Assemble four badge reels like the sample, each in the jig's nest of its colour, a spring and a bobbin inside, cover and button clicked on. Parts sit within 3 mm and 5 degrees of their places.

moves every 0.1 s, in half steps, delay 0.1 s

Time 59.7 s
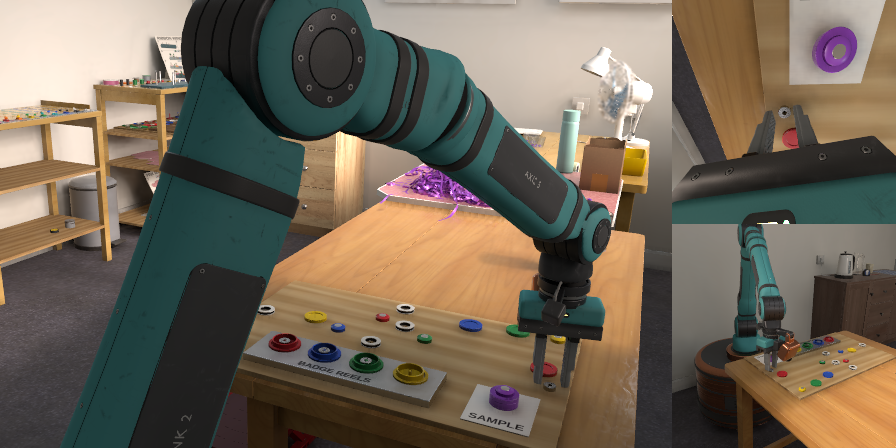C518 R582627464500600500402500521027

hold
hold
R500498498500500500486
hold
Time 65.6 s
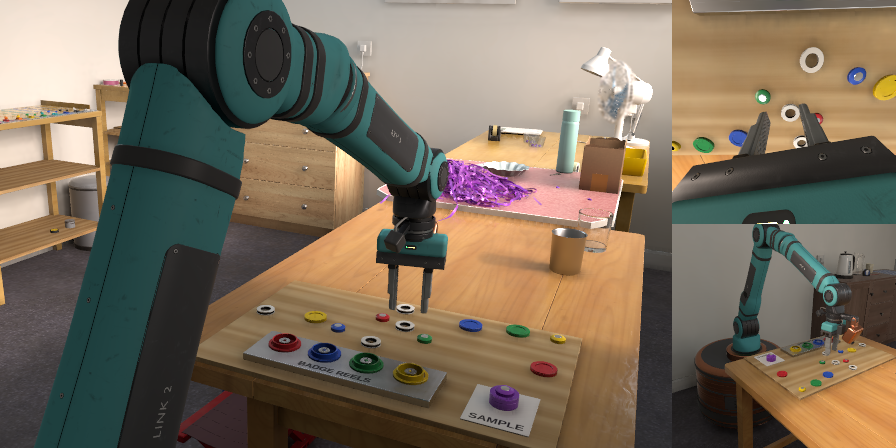C518 R534618511500600500402500521042

R504528603
R504534577
R501532553
R501522531
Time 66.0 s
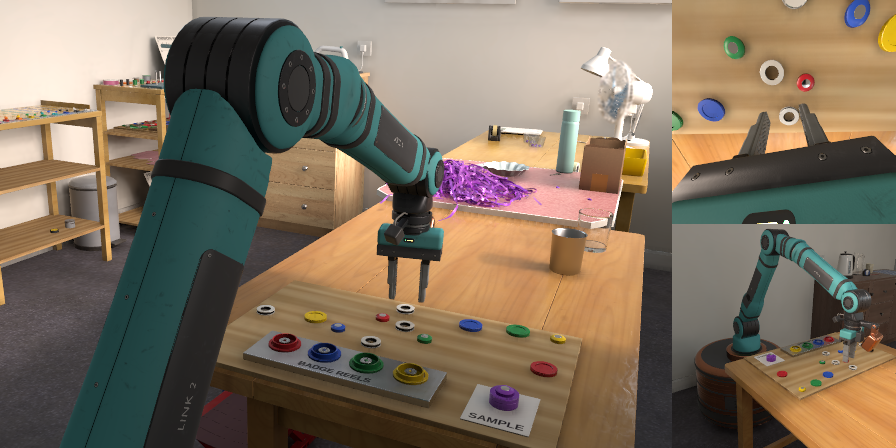C518 R535622527500600500402500521042

R499512515
hold
hold
hold
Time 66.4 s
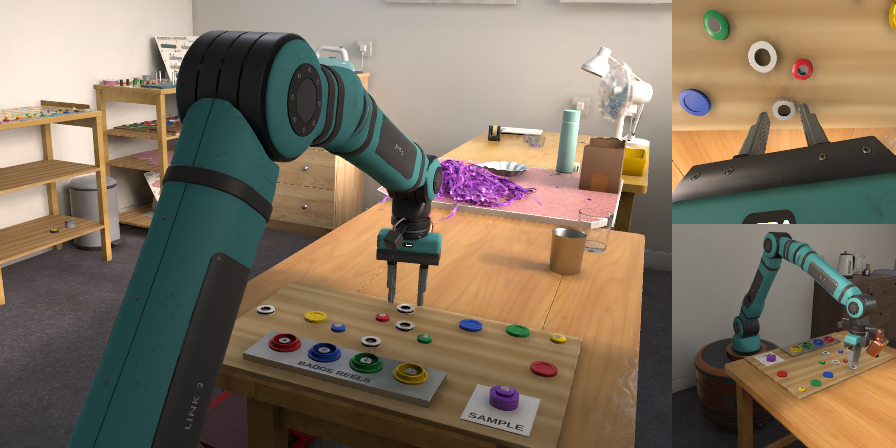C518 R535625530500600500402500521042

hold
R498506498
R498514498
R498516500
R500512500
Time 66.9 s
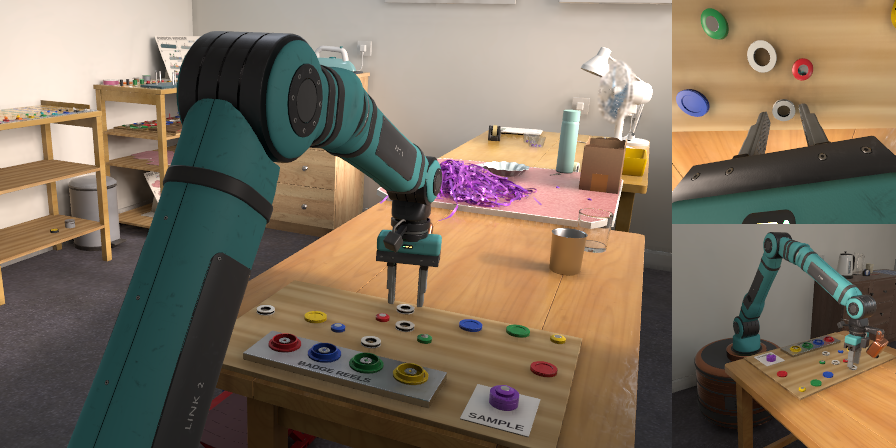C518 R535627530500600500402500521042

R500506498
hold
hold
R498498498
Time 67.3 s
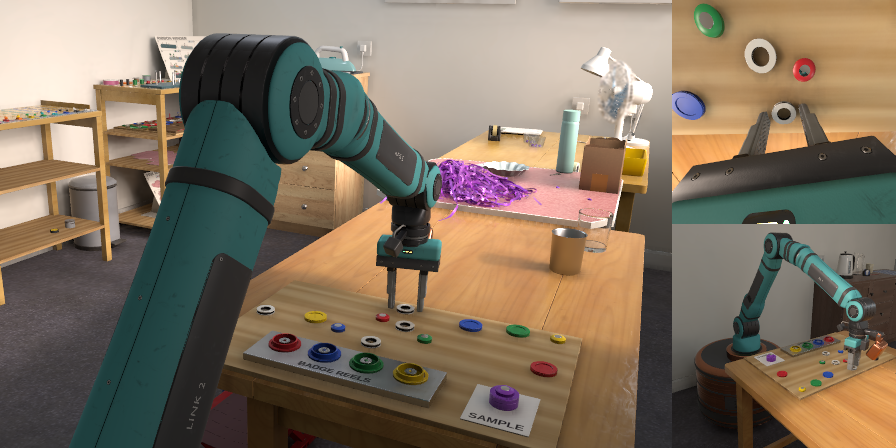C518 R535628530500600500402500521042

R498498500500500500486
hold
hold
hold
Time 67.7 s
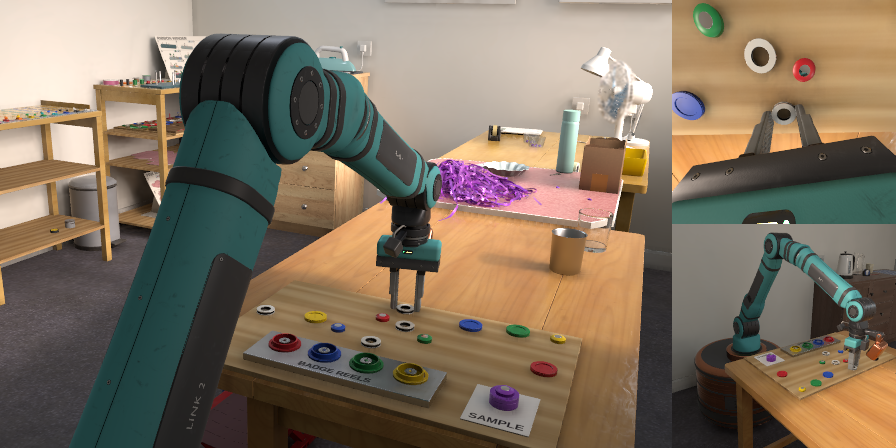C518 R535628530500600500402500521032

hold
R498496498500500500495
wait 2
R500484498
R497468497
R492448493
R482436485
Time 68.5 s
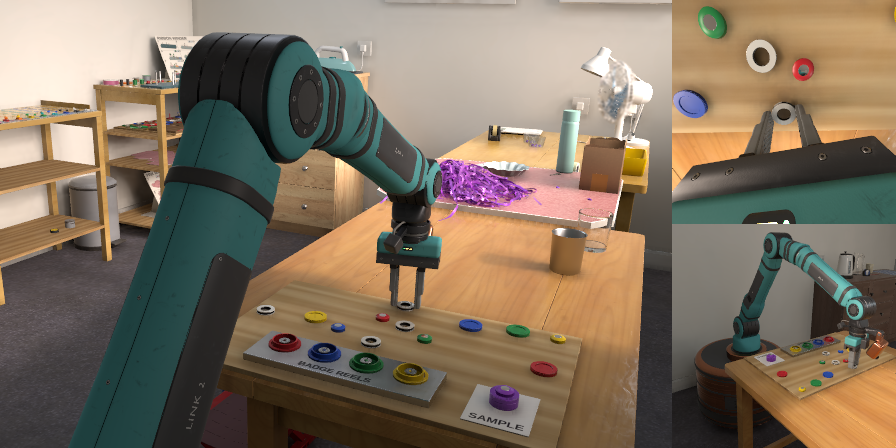C518 R535624530500600500402500521032

R455446463
R427460438
R405478420
R395488412
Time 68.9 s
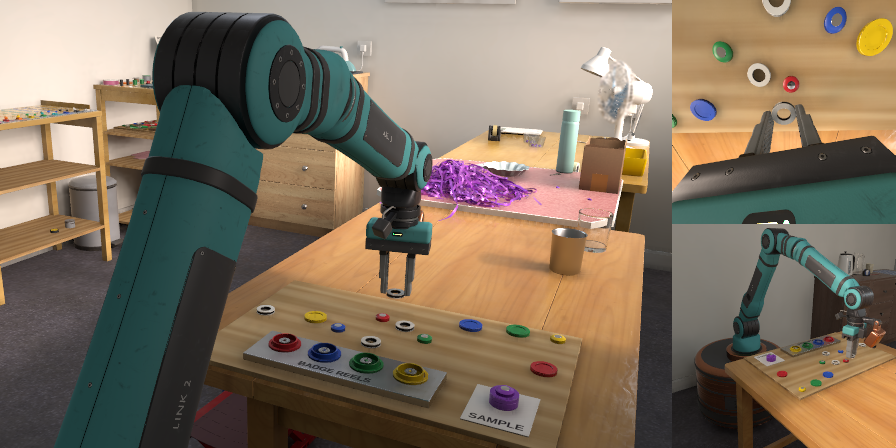C518 R526617522500600500402500521032

R390496409
R390498407
R390498407
R391498405
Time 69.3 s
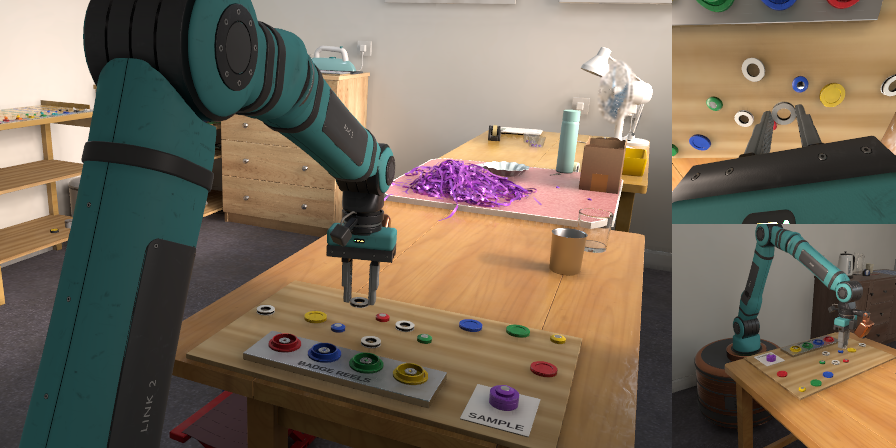C518 R507617507500600500402500521032

R392498407
R392498409
R402498417
R414498426
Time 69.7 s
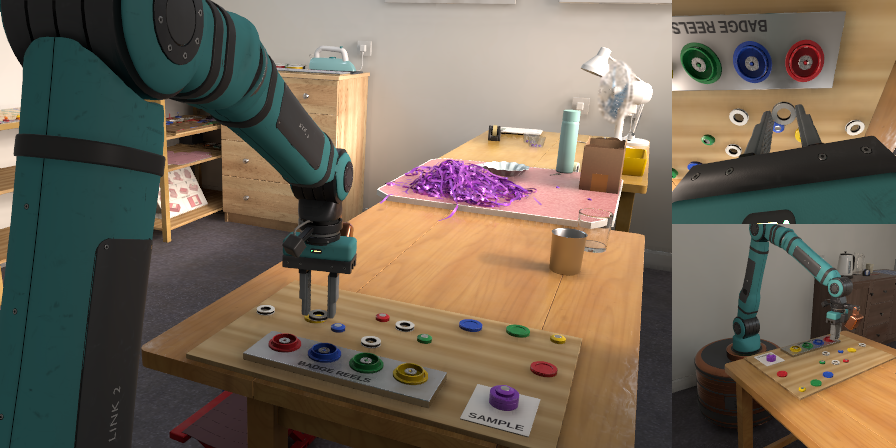C518 R492617494500600500402500521032

R437498444
R455498461
R475498477
hold
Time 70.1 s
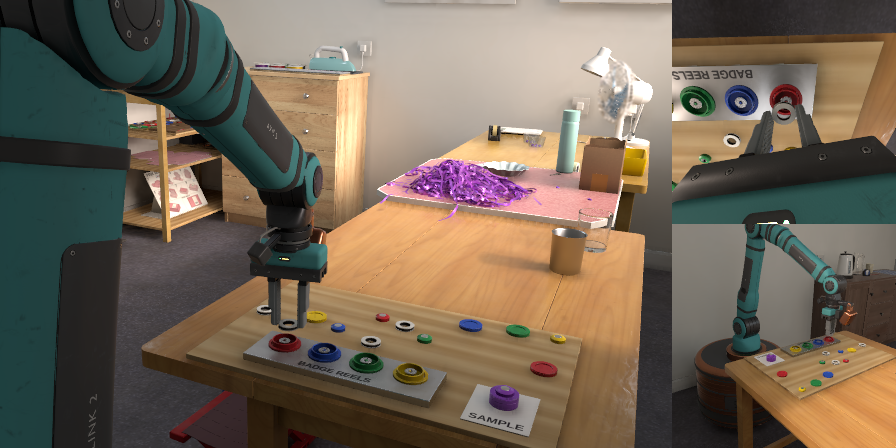C518 R484617487500600500402500521032

hold
hold
hold
R500510498
R498520498
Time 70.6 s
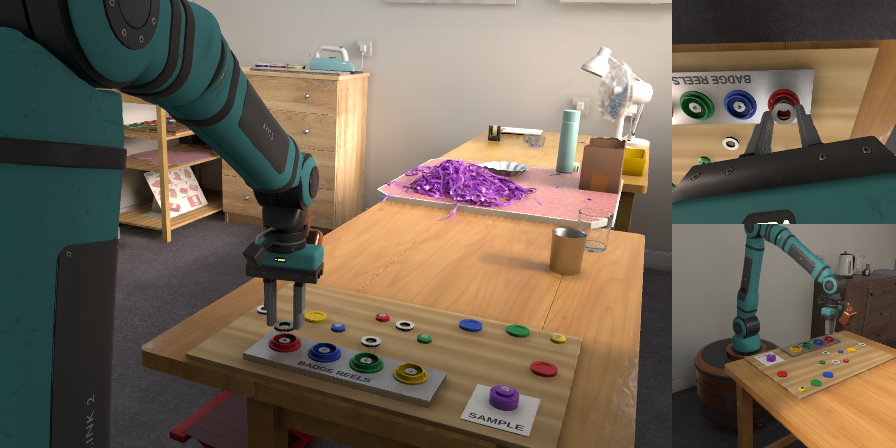C518 R483618486500600500402500521032

R498528498
R498526498
R500518498
R500512498
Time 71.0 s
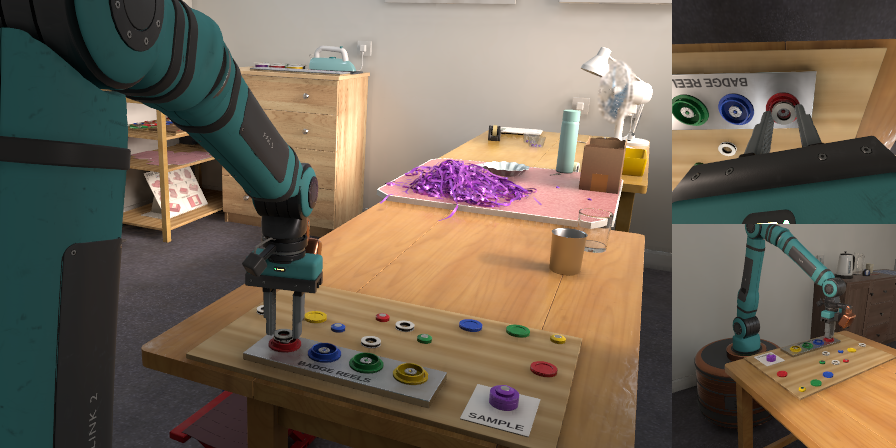C518 R483622486500600500402500521032

hold
hold
hold
hold
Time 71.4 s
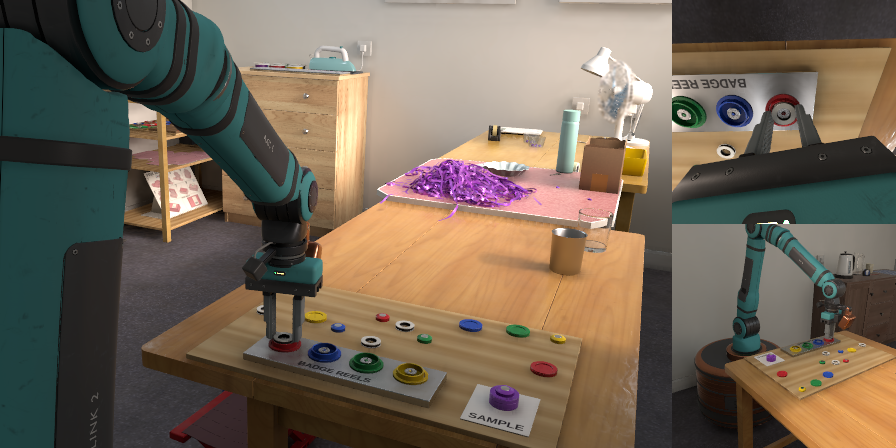C518 R483623486500600500402500521032

R500500498500500500510
hold
hold
hold
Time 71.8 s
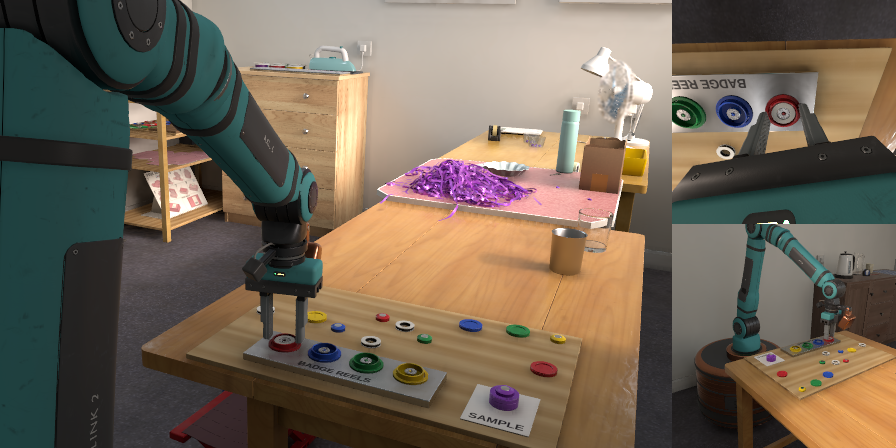C518 R483623486500600500402500521042

R500490498
R500478498
R497470507
R491468524
R484474550
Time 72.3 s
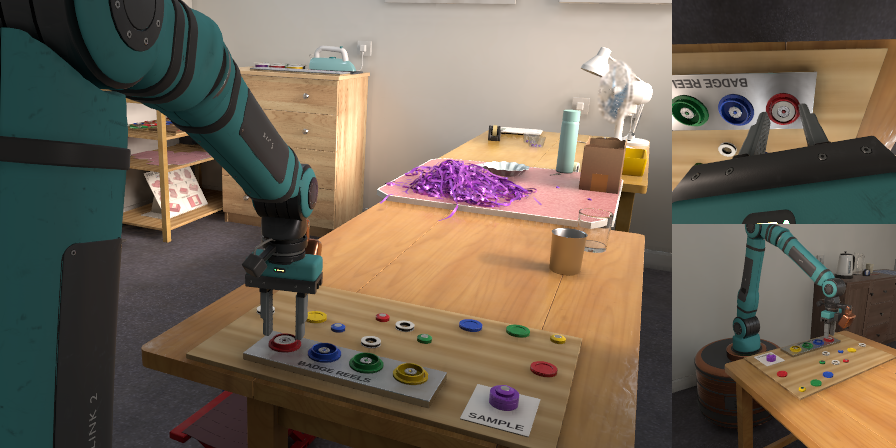C518 R483620487500600500402500521042

R476484577
R468490597
R464496608
R463500612
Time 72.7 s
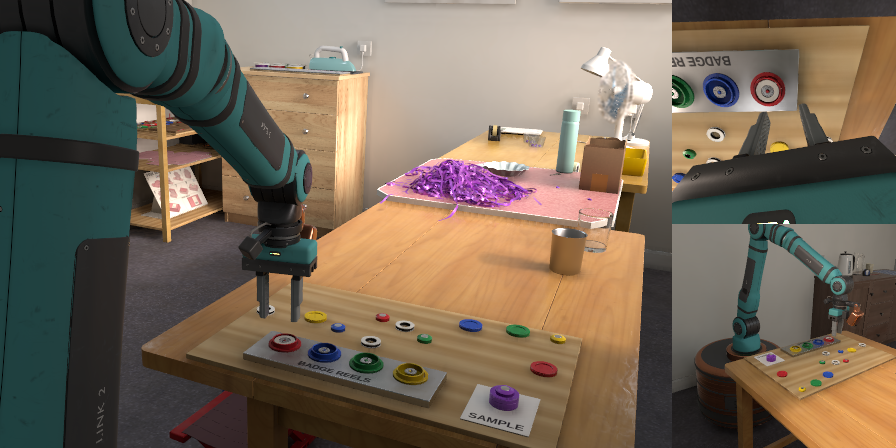C518 R478618501500600500402500521042

R463506612
R465518604
R470528588
R478534566
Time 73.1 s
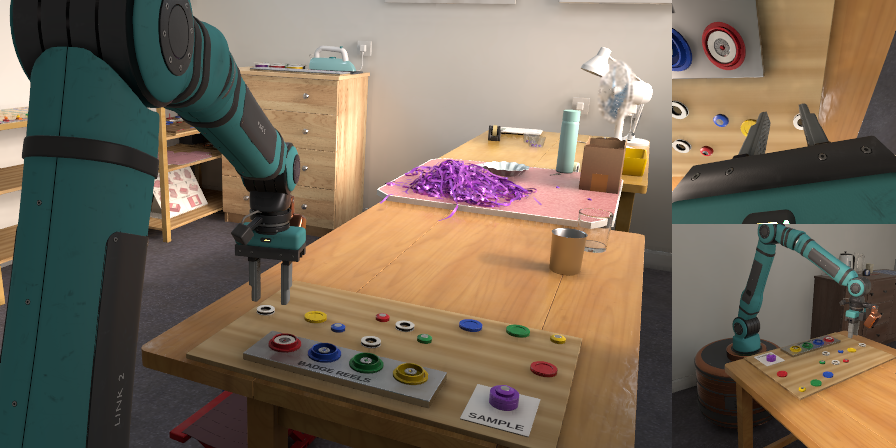C518 R473619516500600500402500521042

R485530544
R491522526
hold
hold
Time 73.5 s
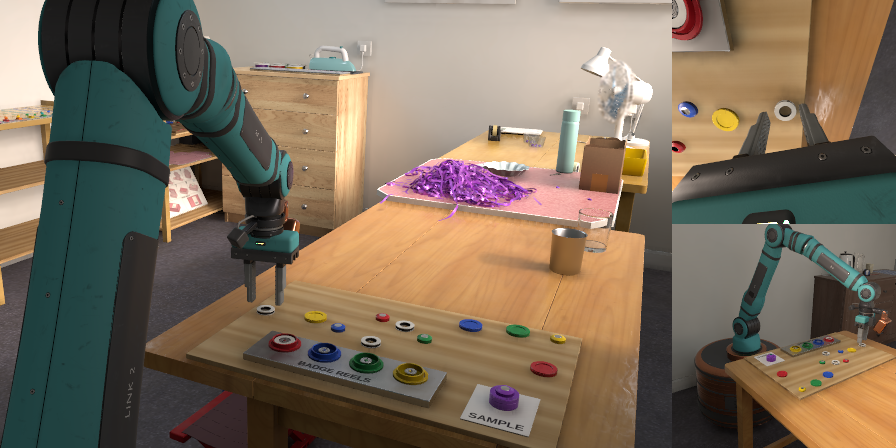C518 R471624524500600500402500521042

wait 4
R502498498
hold
hold
R502506498
R502514498
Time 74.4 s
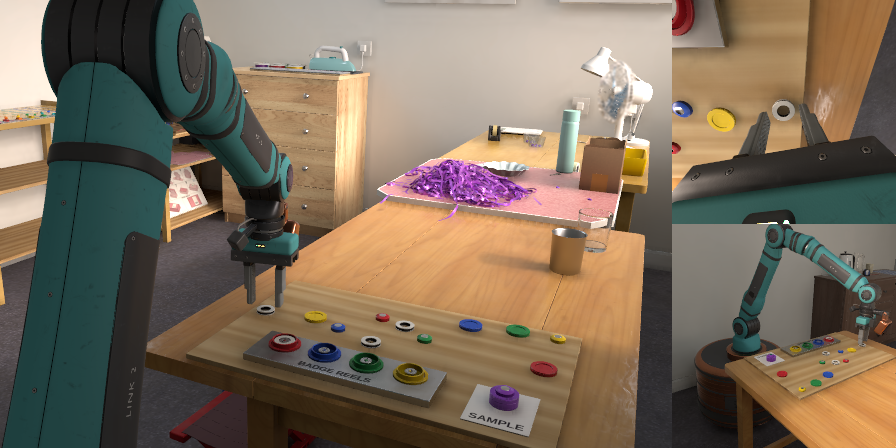C518 R471625524500600500402500521042

R502516498
R502512498
R502506498
hold
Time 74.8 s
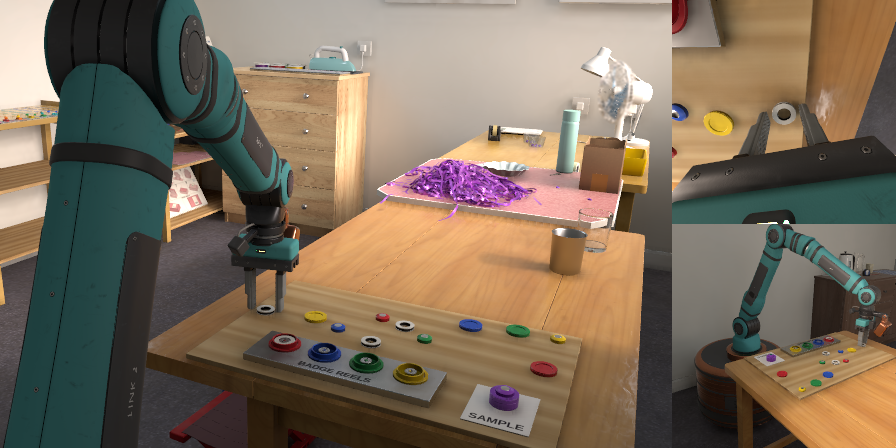C518 R471628524500600500402500521042

hold
R500498500500500500486
hold
hold
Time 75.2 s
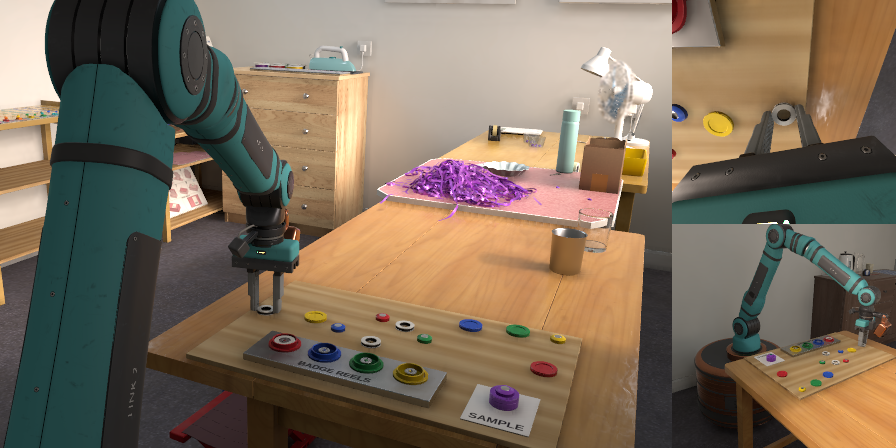C518 R471628524500600500402500521031

hold
R500498498500500500495
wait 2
R500484498
R502468498
R505448493
R510438481
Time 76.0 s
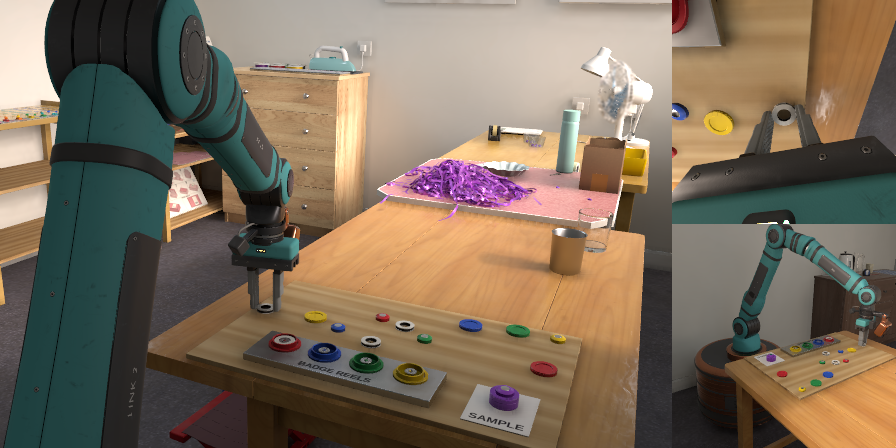C518 R471625524500600500402500521031

R527446455
R546462427
R561478403
R568490391
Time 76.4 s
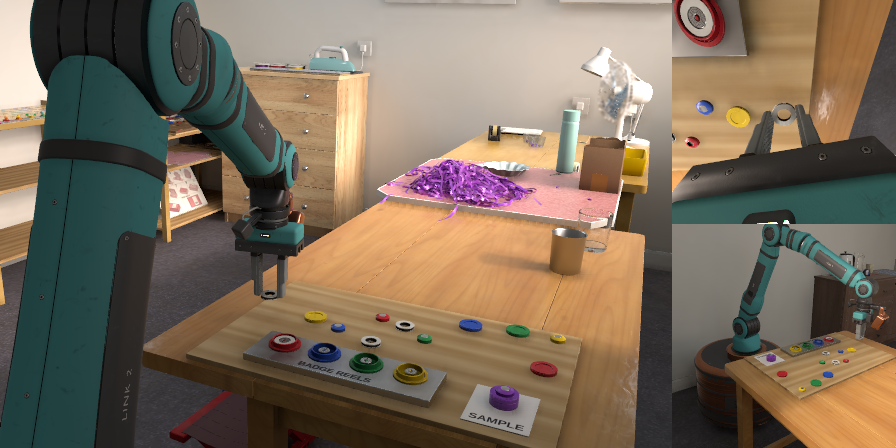C518 R476618517500600500402500521031

R570494387
R569498385
R569498385
R568498387
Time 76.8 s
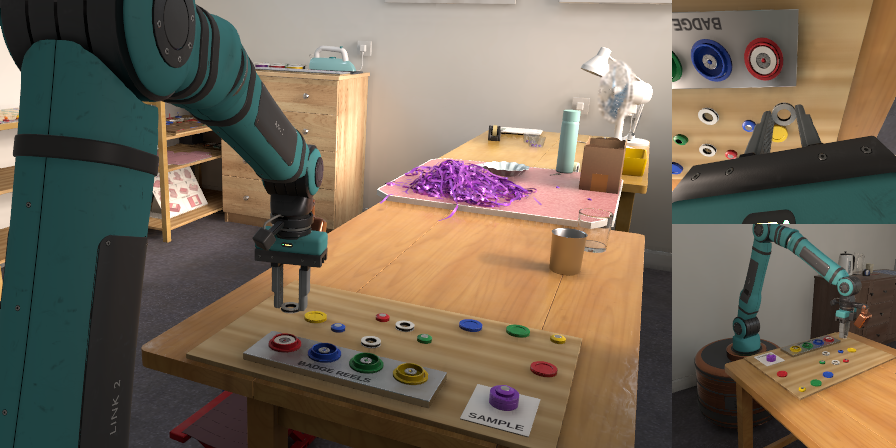C518 R487617499500600500402500521031

R561498397
R552498411
R540498432
R529496453
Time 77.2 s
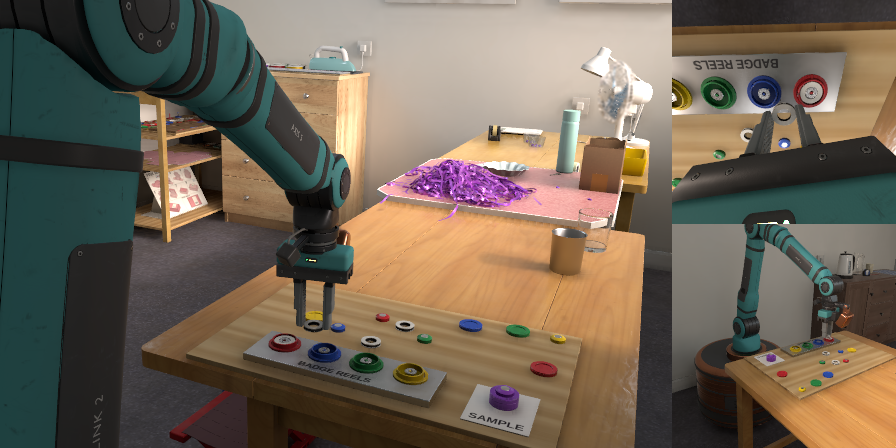C518 R496617484500600500402500521031

R516498472
hold
hold
hold
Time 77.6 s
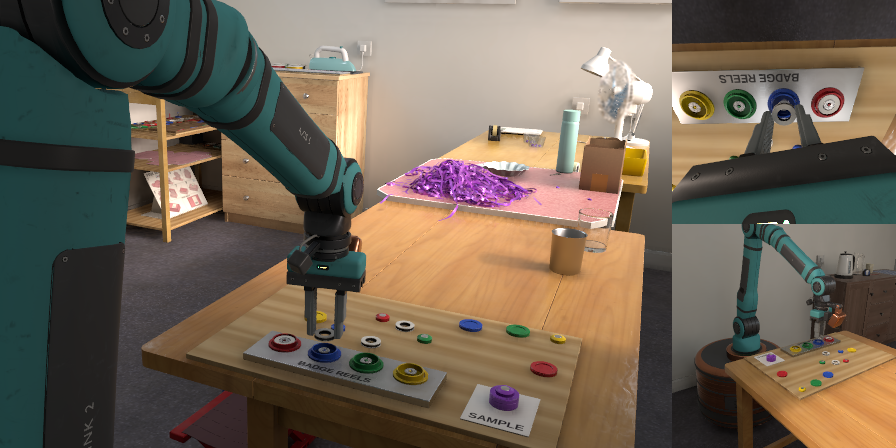C518 R499617479500600500402500521031

hold
R499510496
R499520496
R499528496
R497526497
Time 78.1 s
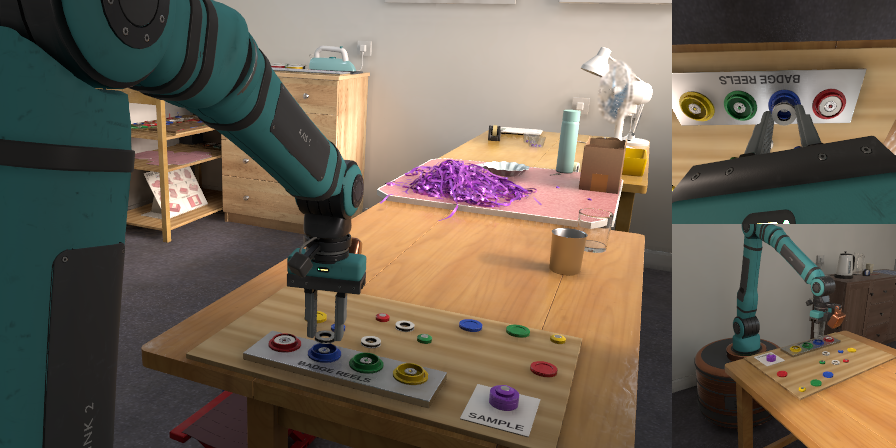C518 R499619479500600500402500521031

R497520497
R498512498
R500506498
hold
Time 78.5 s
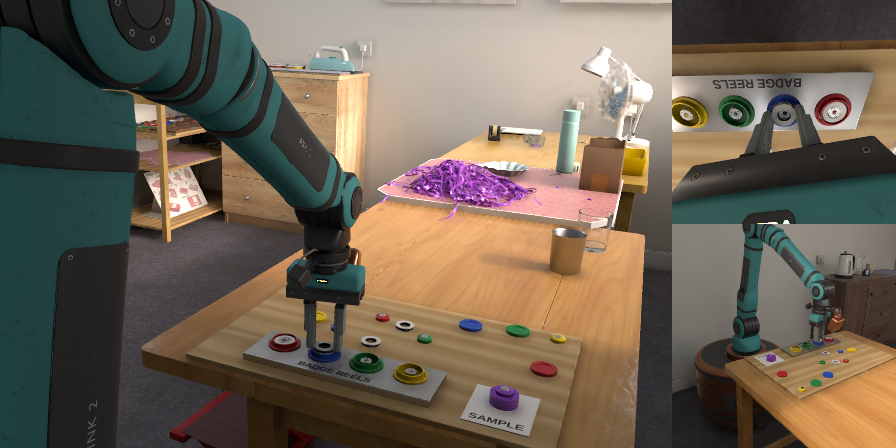C518 R499623479500600500402500521031

hold
hold
R500500500500500500511
hold
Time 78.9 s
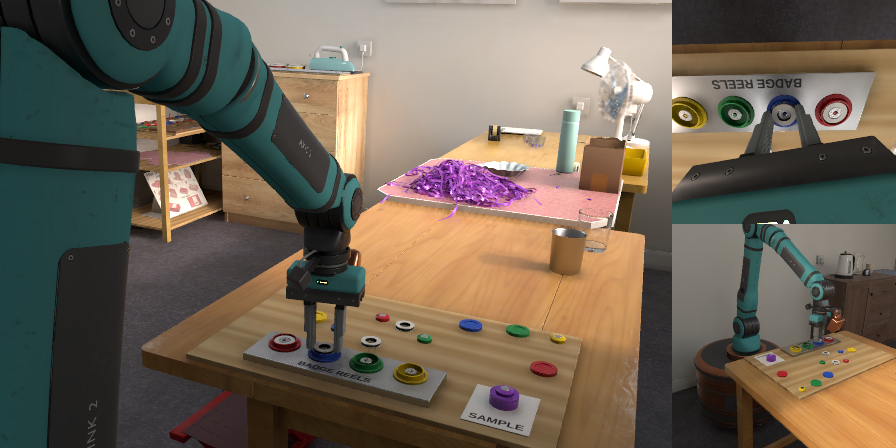C518 R499623479500600500402500521032

hold
hold
R500494498
R500484498
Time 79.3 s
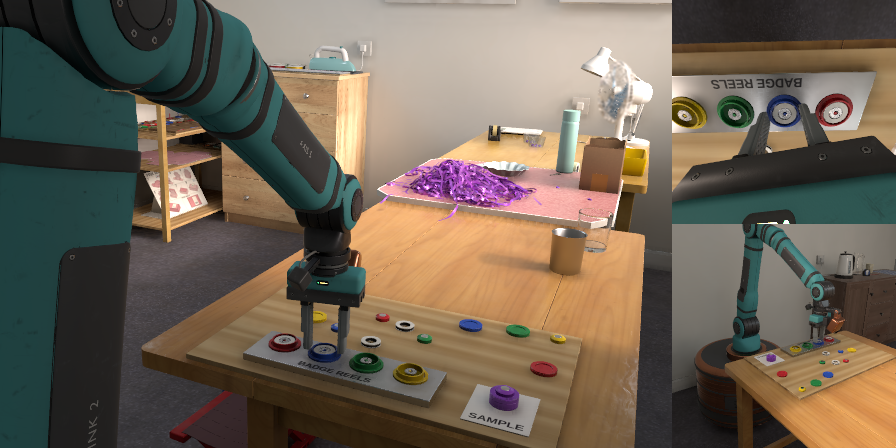C518 R499623479500600500402500521042

R502476500
R515480513
R535492529
R558508551
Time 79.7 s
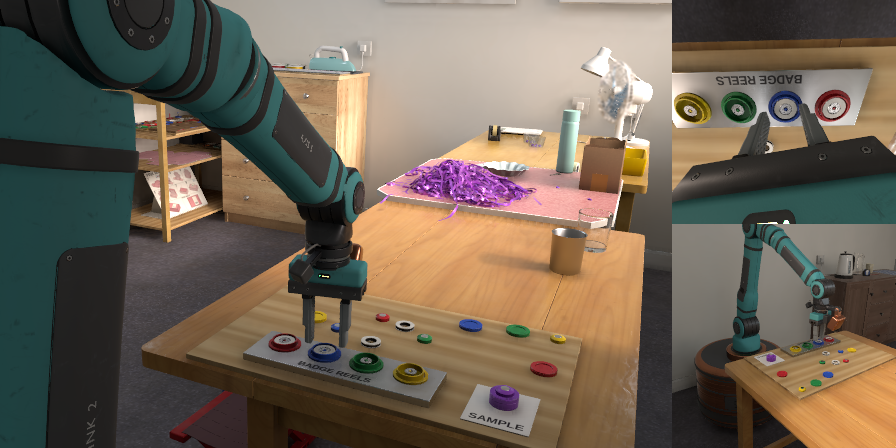C518 R501620480500600500402500521042

R576518565
R578518569
R571518562
R555512547
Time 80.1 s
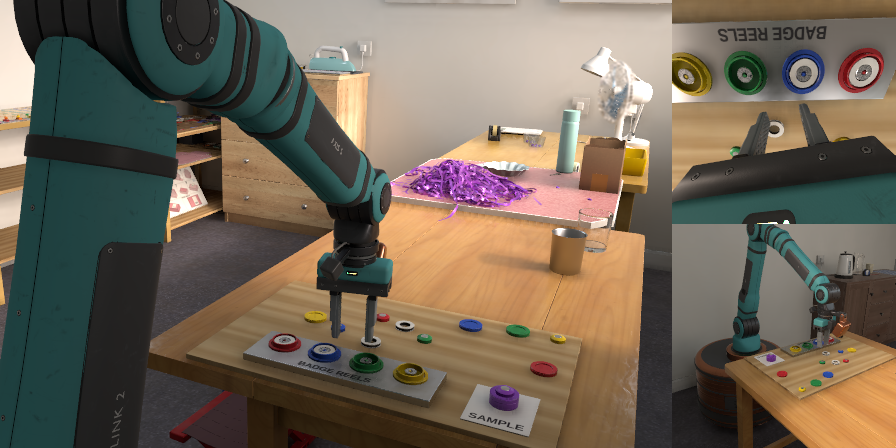C518 R513623491500600500402500521042

R538508533
R522502518
R510500510
hold
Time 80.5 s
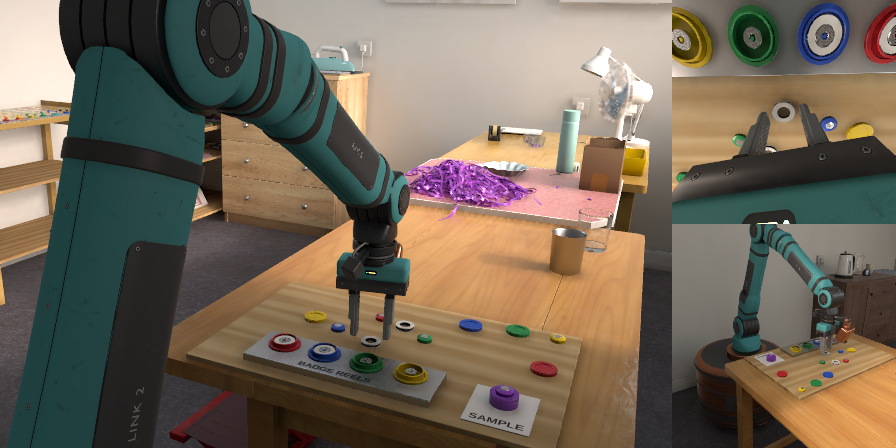C518 R518625495500600500402500521042

R500498500
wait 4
R498498498
hold
hold
R498506498
R498512500
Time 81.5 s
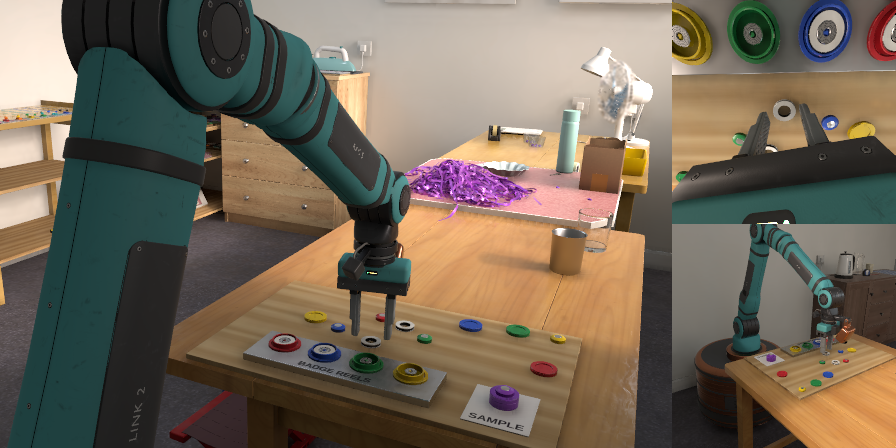C518 R518625495500600500402500521042

R498516500
R498512500
hold
hold
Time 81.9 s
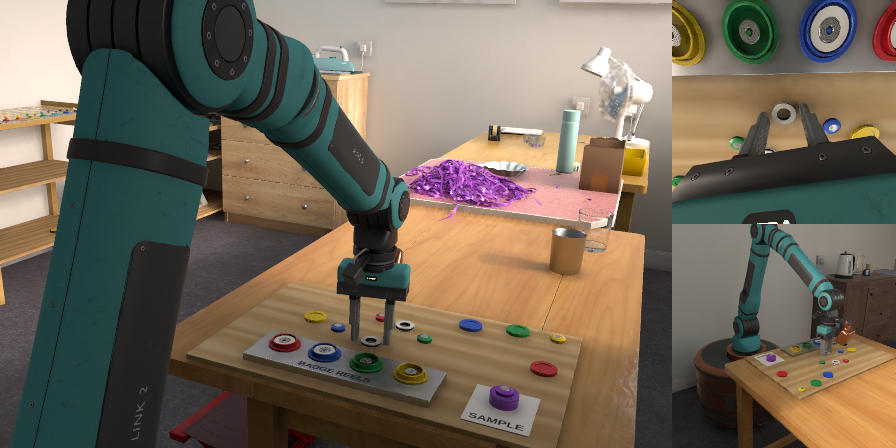C518 R518628496500600500402500521042

hold
R500498498502500500486
hold
R500498498
R500498498500500500500
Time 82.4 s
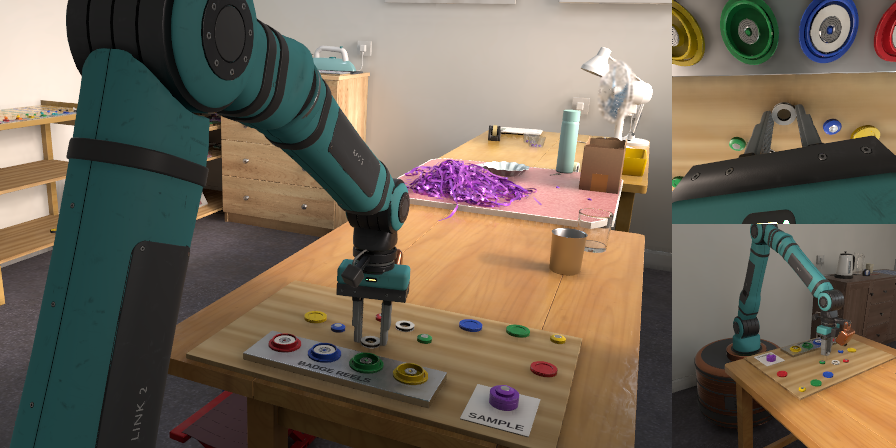C518 R518628495500600500402500521031

hold
R498498500500500500495
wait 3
R500484498
R499468496
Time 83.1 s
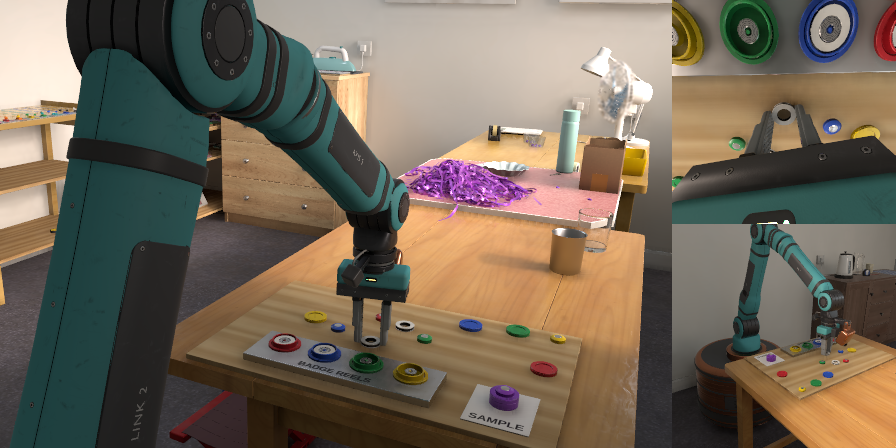C518 R518628496500600500402500521031

R498448490
R497436476
R491446441
R488464406
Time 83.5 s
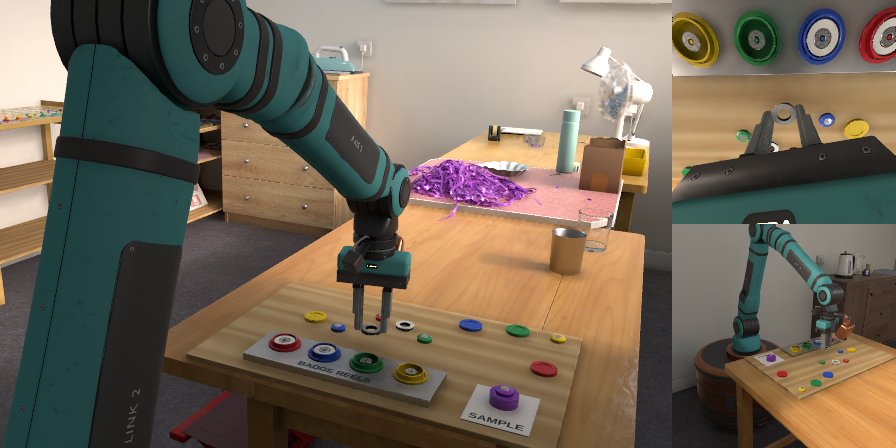C518 R518619492500600501402500521031

R486480390
R485490395
R488496417
R491498441
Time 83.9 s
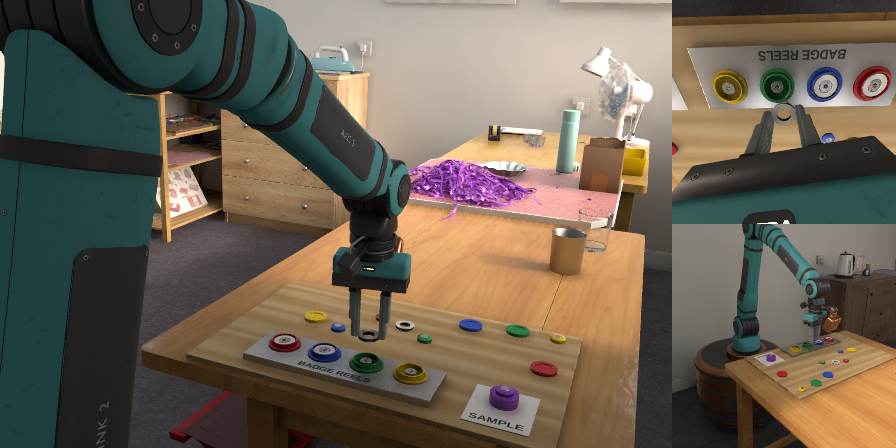C518 R515617475500600501402500521031

R494498464
hold
hold
hold
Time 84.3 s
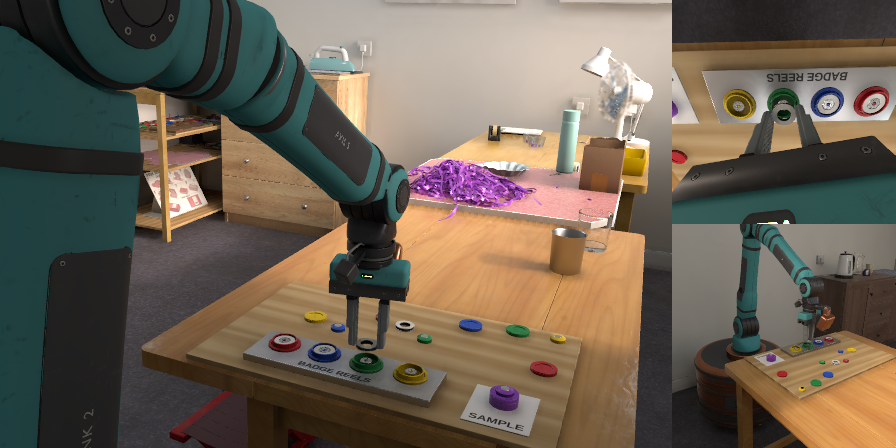C518 R515617472500600500402500521031

hold
R499510496
R499520496
R499528496
R497526497
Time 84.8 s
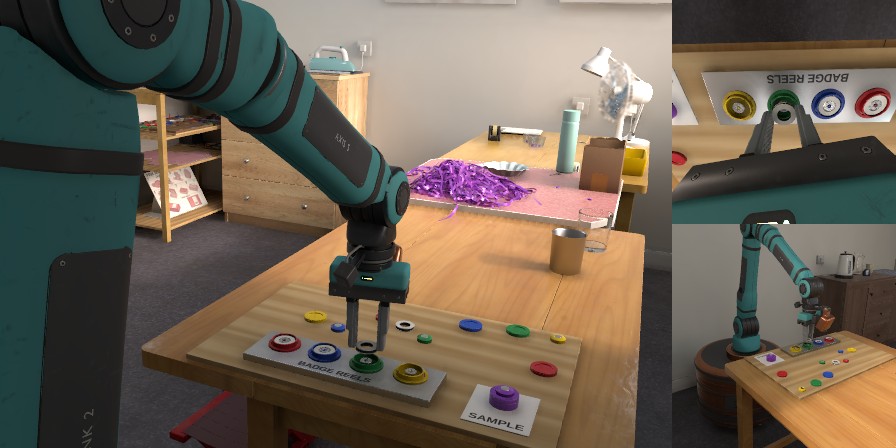C518 R515619472500600500402500521031

R497518497
R498512498
hold
hold
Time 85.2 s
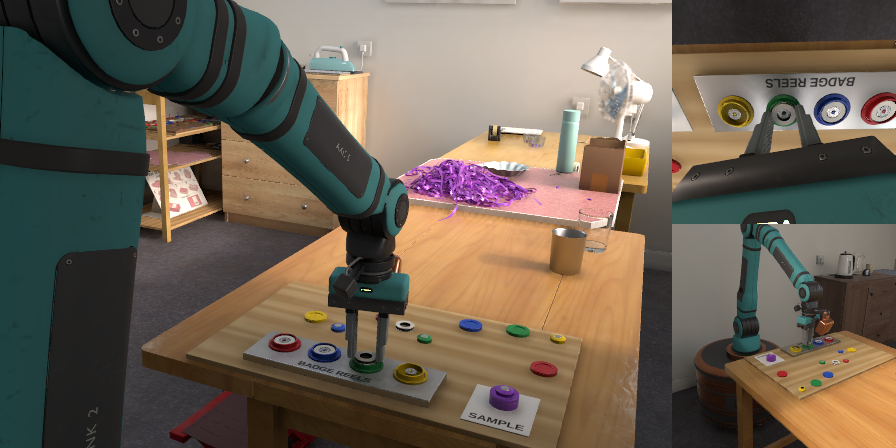C518 R515623472500600500402500521031

hold
hold
hold
R500498498500500500511
hold
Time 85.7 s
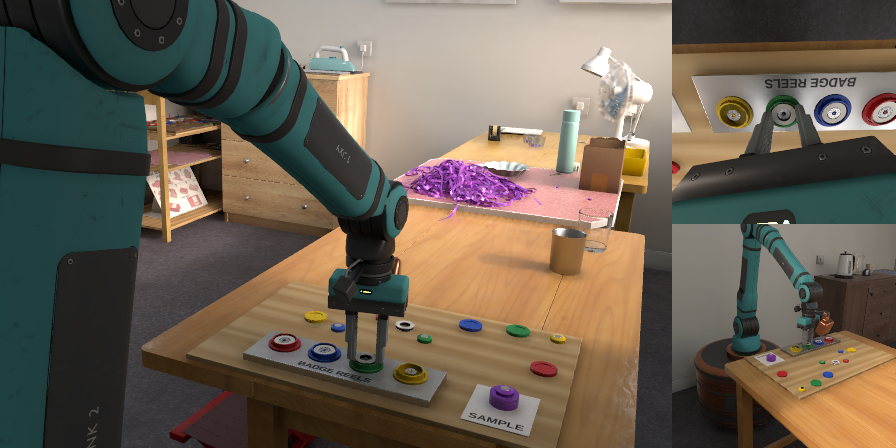C518 R515623472500600500402500521031

hold
hold
R500490498
R500478498
R504470509
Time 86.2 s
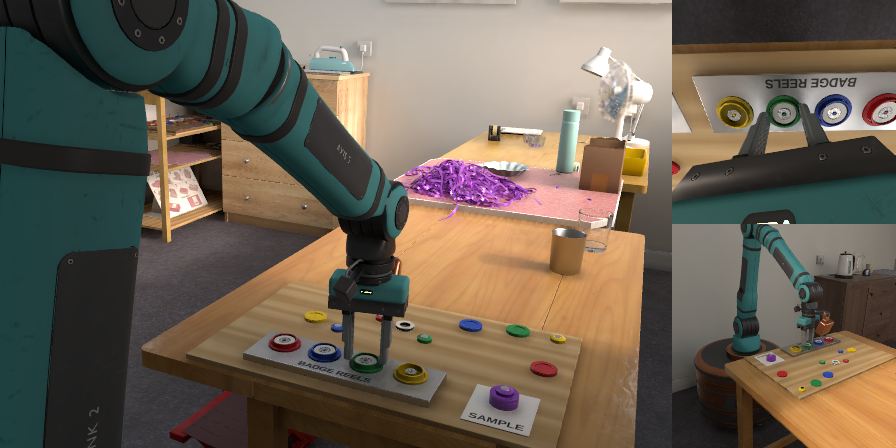C518 R515623472500600500402500521042

R510468527
R522474553
R536484580
R546490600
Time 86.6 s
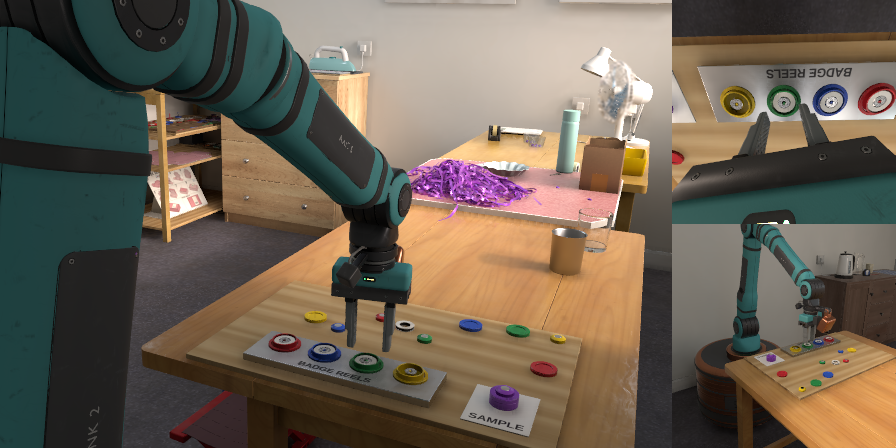C518 R517618476500600500402500521042

R551494614
R554500617
R555504619
R550516610
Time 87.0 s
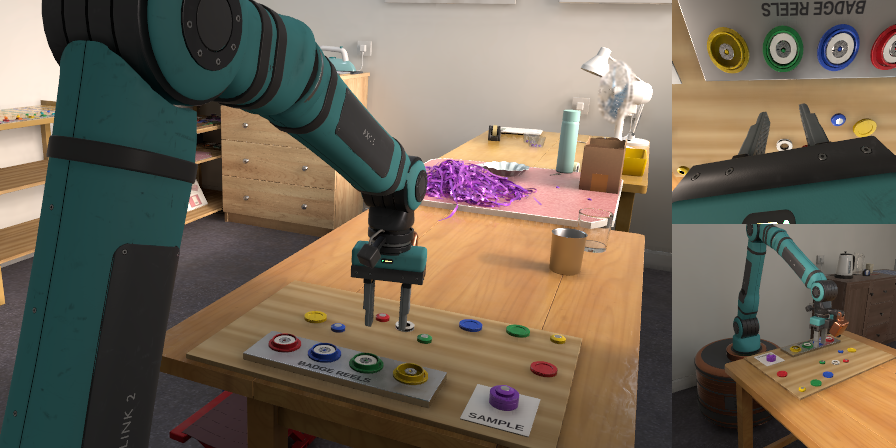C518 R526618496500600500402500521042

R543528593
R532534571
R521532549
R510522528
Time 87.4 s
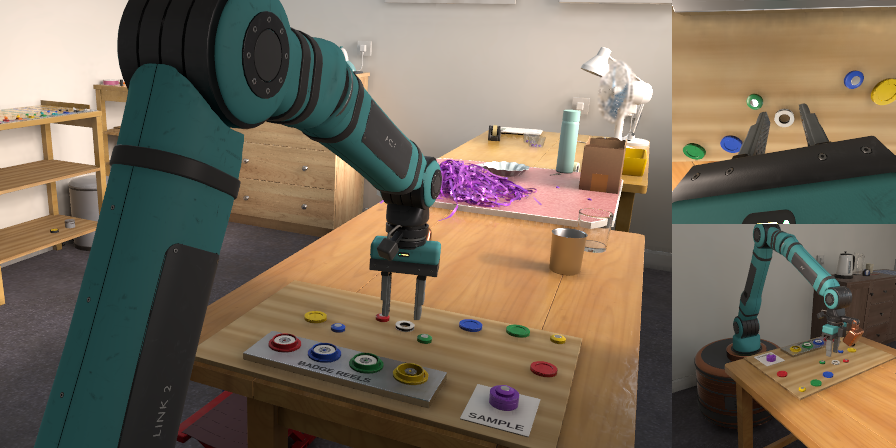C518 R532622509500600500402500521042

R505512513
hold
hold
hold
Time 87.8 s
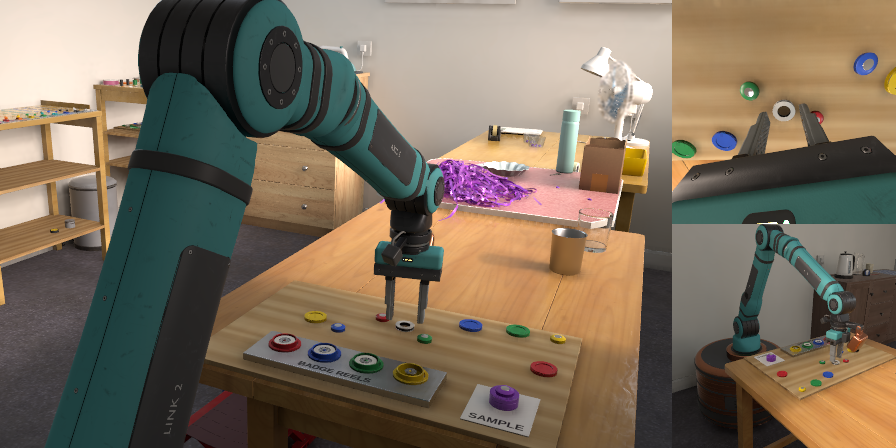C518 R533625511500600500402500521042

hold
R498504500
R498512500
R500516500
R500512500
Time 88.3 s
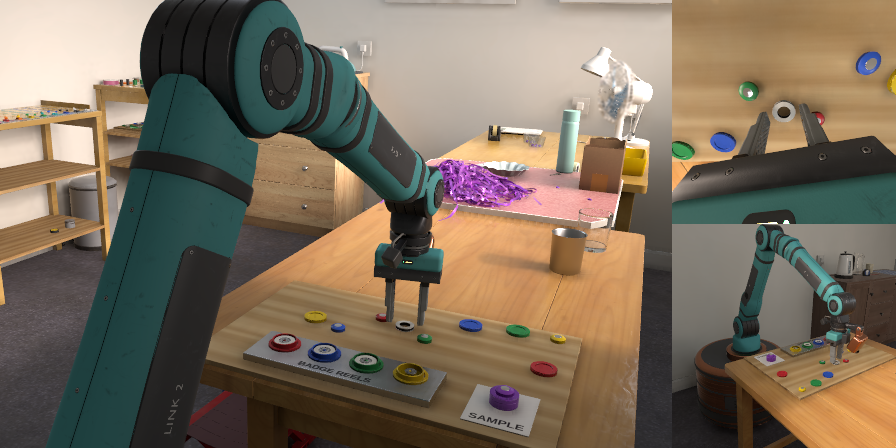C518 R533627512500600500402500521042

R500506500
hold
R498500498500500500486
R498498498
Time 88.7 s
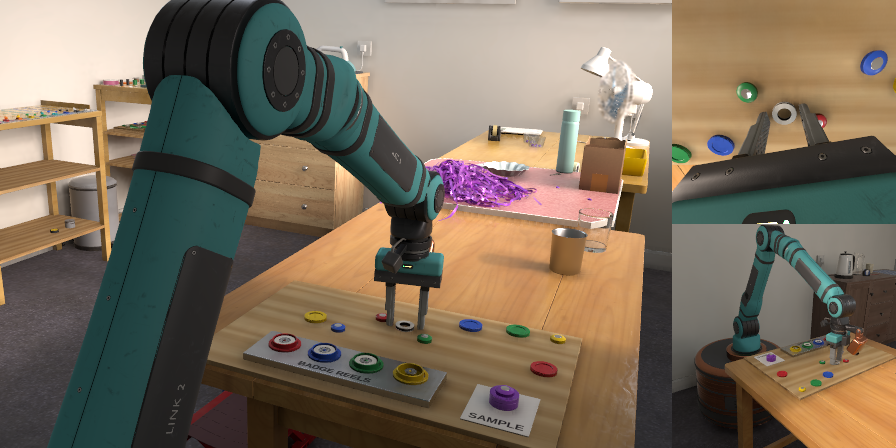C518 R533628512500600500402500521032

hold
hold
R498498498500500500494
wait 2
R498484498
R500468498
R498446492
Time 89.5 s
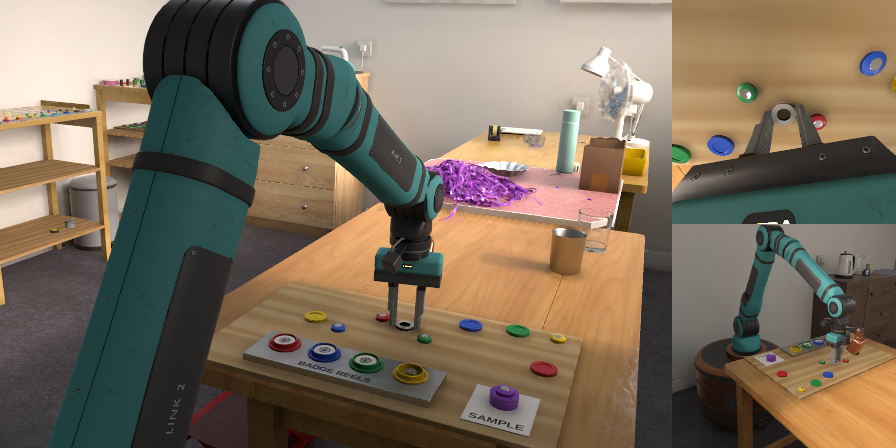C518 R533626512500600500402500521032

R499436476
R495444440
R493462401
R493480373
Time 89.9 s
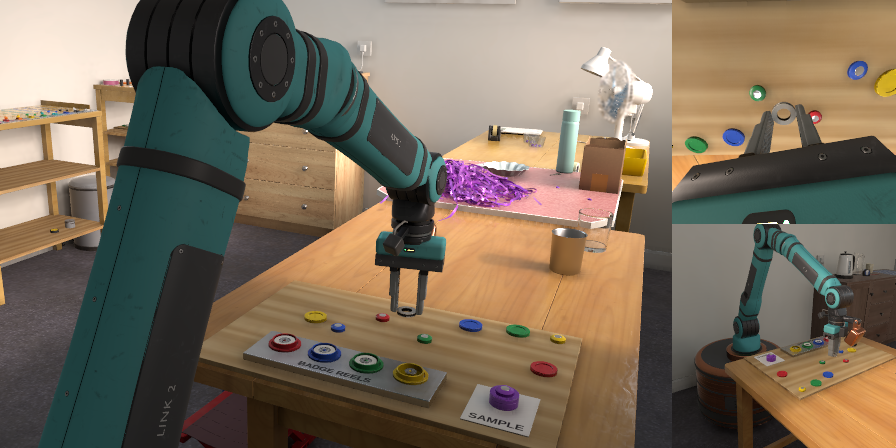C518 R533618504500600500402500521032

R492490360
R493496354
R491498357
R492498369
